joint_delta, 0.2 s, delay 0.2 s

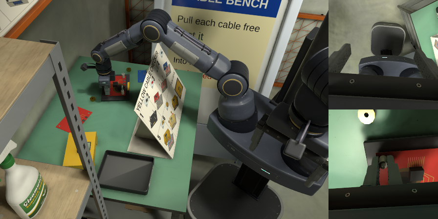R joints 61 46 -13 64 3 52 -26, 259 -716 41, 0 0 -100, -70 -72 0, 13. L joints -32 25 3 55 -19 111 30, 437 90 510, 0 0 -100, 0 -100 0, 110. Torso joints 577. Base. Camera 828 98 987, -52 -42 -74, -66 75 4

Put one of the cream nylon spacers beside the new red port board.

R490467496506495528504487 B500500500
